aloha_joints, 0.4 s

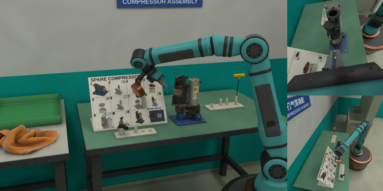R joints -47 12 91 -30 109 -45, 547 368 967, 0 -69 -73, -100 -1 1, 7. Camera -814 1163 1444, 85 -42 -32, -44 -90 0
[-0.820, 0.204, 1.595, -0.515, 1.899, -0.793, 0.06]

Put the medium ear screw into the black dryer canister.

[-0.768, 0.178, 1.648, -0.507, 1.898, -0.753, 0.00]
